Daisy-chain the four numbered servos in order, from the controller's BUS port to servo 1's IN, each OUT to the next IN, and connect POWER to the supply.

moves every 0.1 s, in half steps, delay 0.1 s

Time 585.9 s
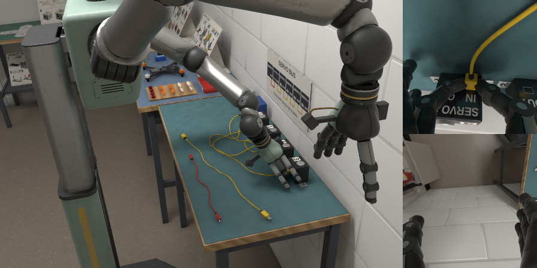C530 R562613406499600500476500597126t500425645i523574647m500574647r477574647e488522419 L560713549551585507482503598009t500516644i523422645m500489646r477422645e484626609

L489502499
L487502500
hold
hold
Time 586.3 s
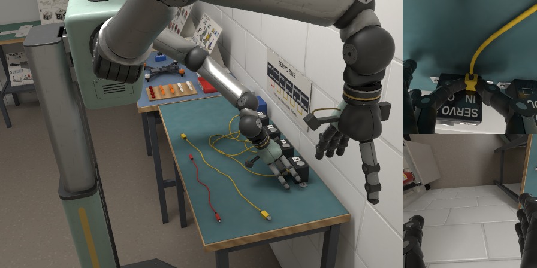C530 R563613406499600500476500597126t500425645i523574647m500574647r477574647e488522419 L559713549552585507481503598009t500516644i523422645m500489646r477422645e485625610

L494500500t500474486m500539474
L496500501t500489496m500517493
L496500501t500501500m500501500
Lm500500499
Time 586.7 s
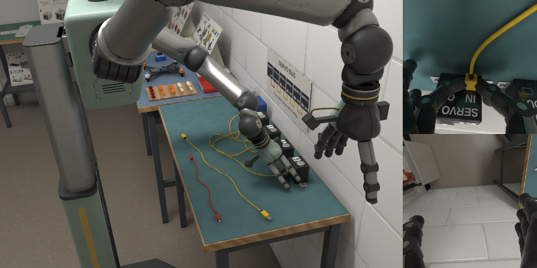C530 R562613406499600500477500597126t500425645i523574647m500574647r477574647e487522419 L559713549552585507481503598010t500516644i523422645m500488646r477422645e485625610

Lm500500499
L496498501t500500499m500500499
L487482498t500501500m500499500
L475468494500502500500t500502500
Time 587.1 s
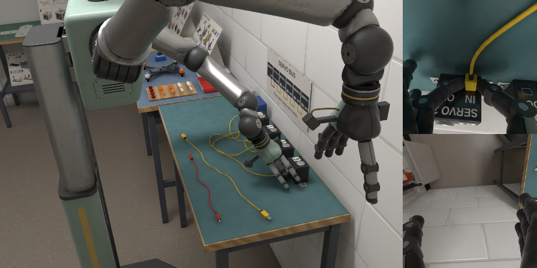C530 R562613406499600500476500597126t500425645i523574647m500574647r477574647e488522419 L559713549552585508481503598014t500518644i523422645m500486646r477422645e485625610

L464464483500512500500
L460470469500524500500i500490495m500497500r500490495
L467482459499532498500i500484491m500496500r500485491
L475496458499534498500i500483490r500485491
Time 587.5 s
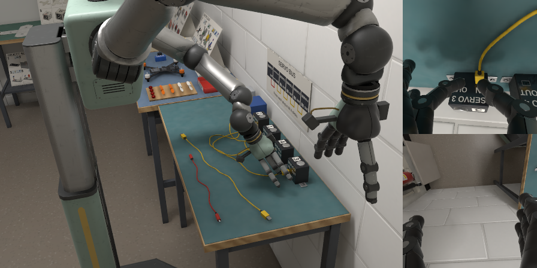C530 R562613406499600500476500597126t500425645i523574647m500574647r477574647e488522419 L551706544553585501494503600017t500520644i523418643m500485646r477418643e484625614

L478500455500538500500t500500501i500486490r500487491
L480500454500538500500i500490492r500489492
L480500454497538499500i500493494r500492493
L480498454497538499500r500495496
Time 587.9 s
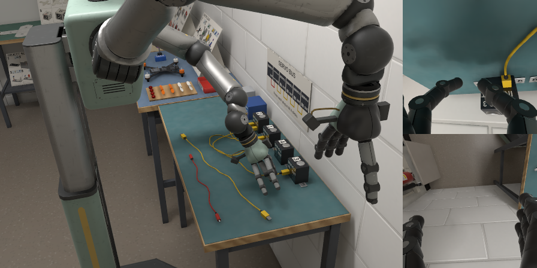C530 R562613406499600500476500597126t500425645i523574647m500574647r477574647e488522419 L547706533551585486522503598020t500520645i523401632m500482646r477402633e486622615

L479500457498536501500e515482488
L478500455498536501500r500498499
L480500454497538499500
L480500454497538499500
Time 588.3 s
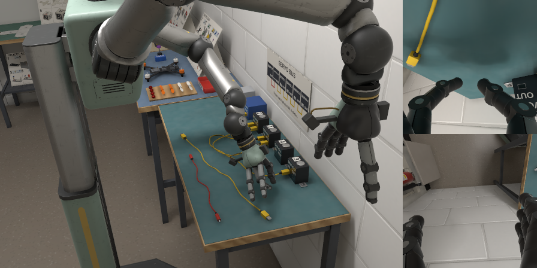C530 R562613406499600500476500597126t500425645i523574647m500574647r477574647e488522419 L543707522545584471548504588020t500520645i523398629m500482646r477397629e488618613

L481500456498536501500
L478500455500538500500r500499499
L480498454500538500500
L482498453498538501500
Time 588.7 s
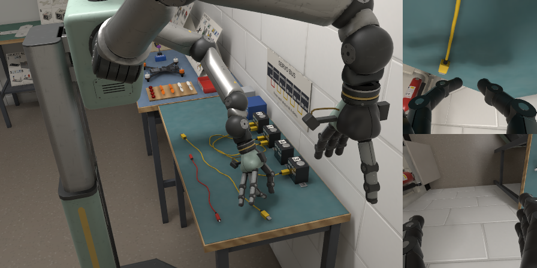C530 R562613406499600500476500597126t500425645i523574647m500574647r477574647e488522419 L539707512535584459571504570020t500520645i523398629m500482646r477398630e491616609

L480500454498538501500
L481500458498534501500
L487500475500520500500
hold
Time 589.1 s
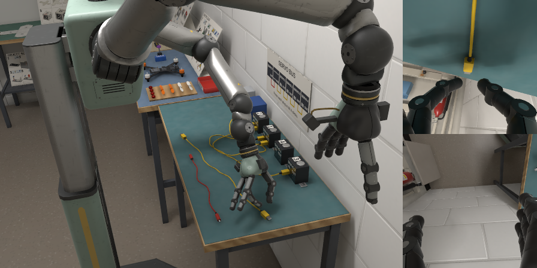C530 R562613406499600500476500597126t500425645i523574647m500574647r477574647e488522419 L535708502523584451587505550020t500520645i523398629m500482646r477399630e493614602

hold
hold
hold
hold
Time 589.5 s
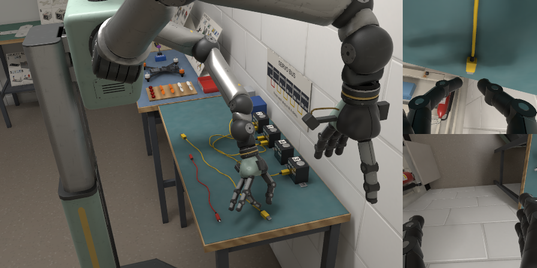C530 R562613406499600500476500597126t500425645i523574647m500574647r477574647e488522419 L535708502522584451587505549020t500520645i523398629m500482646r477399630e494614601

L498496501
hold
hold
hold
L498514501497502499500t500502500m500497500
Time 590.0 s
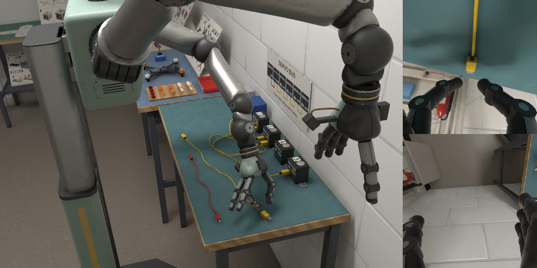C530 R562613406499600500476500597126t500425645i523574647m500574647r477574647e488522419 L535707501522584451587505549020t500520645i523398629m500482646r477399630e494614601

L499530498
L499532498e495514480
L497526499e496510482
L499522503t500501500e495510487
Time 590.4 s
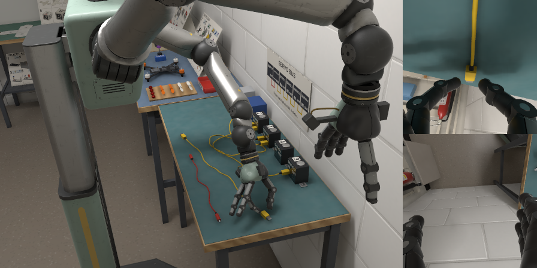C530 R562613406499600500476500597126t500425645i523574647m500574647r477574647e488522419 L535713501522584450588506548024t500521645i523398629m500480646r477399630e493616599

L496516501e496510489
L496508501
L496502501
hold
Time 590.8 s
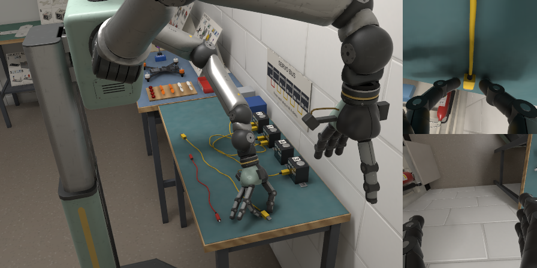C530 R562613406499600500476500597126t500425645i523574647m500574647r477574647e488522419 L535716501523583450588505548025t500522645i523398629m500479646r477399630e492618598

hold
L498502501t500497500m500503500r500499499
L497504499t500495500m500504500
Lm500504500
Lt500496500m500504500
Lt500495500m500504500
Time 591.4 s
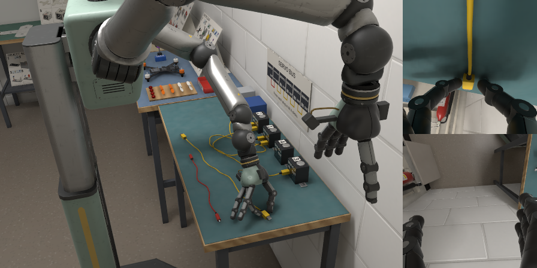C530 R562613406499600500476500597126t500425645i523574647m500574647r477574647e488522419 L536716501523583450587505548020t500520645i523398629m500482646r477399631e492618597

Lt500495500m500504500
Lt500495500m500505500
Lt500494500m500505500
Lt500498499m500501499
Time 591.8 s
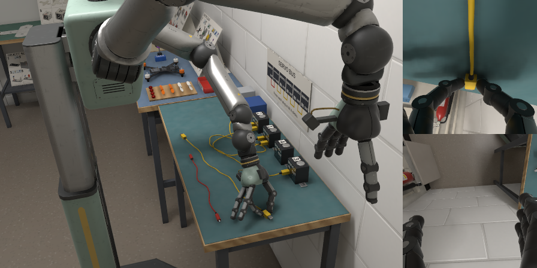C530 R562613406499600500476500597126t500425645i523574647m500574647r477574647e488522419 L536716501523583450587505548014t500518645i523398629m500486647r477399631e492618597

L493502498t500485493i500502502m500520490r500500499
L493486498t500473485i500505504m500537476r500503502
L494468500499498503500t500465478i500506505m500545465r500506505
L500454513498488501500t500469482i500506505m500542469r500506505
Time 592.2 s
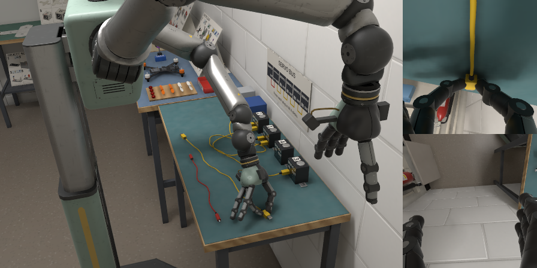C530 R562613406499600500476500597126t500425645i523574647m500574647r477574647e488522419 L535715501523584450588505548010t500516644i523400631m500488646r477402633e492617598

L504456524498476501500t500475487i500506505m500536477r500506504
L507470533499468503500t500481492i500507505m500529484r500507505
L506486536497466503500t500486494i500507504m500523489
L505494534497464503500i500507504r500504502
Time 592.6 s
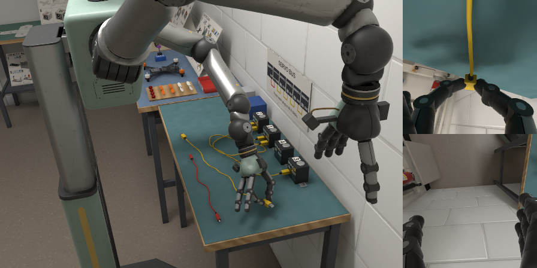C530 R562613406499600500476500597126t500425645i523574647m500574647r477574647e488522419 L537707505529583453579507561009t500515644i523407637m500488646r477410639e492616605

L507498533499464503500i500507504r500501500e491510516
L507498533498464501500i500507504r500499499e490510514
L505496534496462501500i500507504r500503501
L506496536496464501500i500507504r500505502
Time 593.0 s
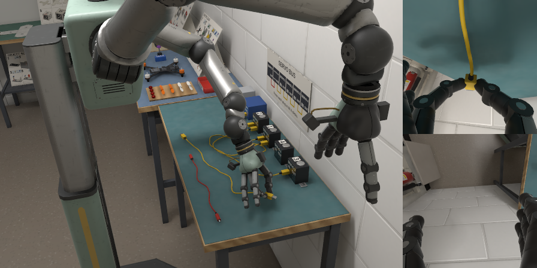C530 R562613406499600500476500597126t500425645i523574647m500574647r477574647e488522419 L539707512540583461559509580010t500515644i523415642m500488646r477413641e490618610

L506496536498464501500
L507496533498464501500r500505502
L507496533496464501500i500501500r500504502
L507498533498464501500
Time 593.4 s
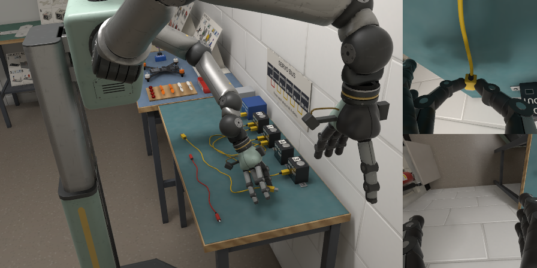C530 R562613406499600500476500597126t500425645i523574647m500574647r477574647e488522419 L541706520548583472535512593010t500515644i523422645m500488646r477419643e486622613

L507496533498464501500
L507496533497462499500t500483493m500526487e489514499
L508498535497464499500t500485494m500523488
L510498535498464501500
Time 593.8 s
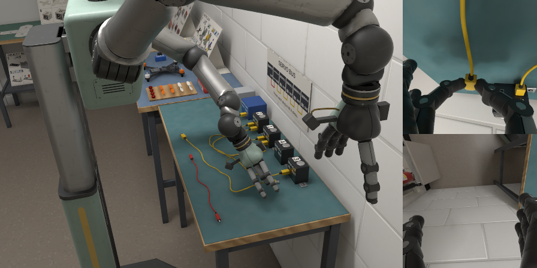C530 R562613406499600500476500597126t500425645i523574647m500574647r477574647e488522419 L543706528554583484508514599010t500515644i523422645m500488646r477422645e483626614

L512502534500464500500
L523512530506468500500
L533524529513476502500
L536528519516486503500
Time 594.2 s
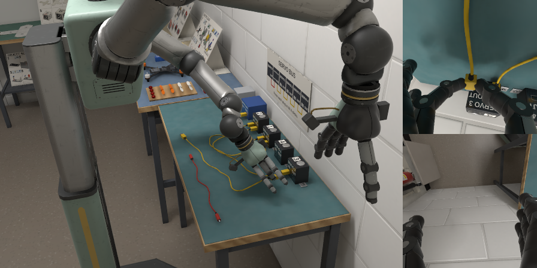C530 R562613406499600500476500597126t500425645i523574647m500574647r477574647e488522419 L547707535556583500482513597010t500515644i523422645m500488646r477422645e480631611

L531526510514496504500t500481492m500528485
L519514506509500501500t500478489m500532480
Lt500475487m500537476
Li500501500m500536477r500501500
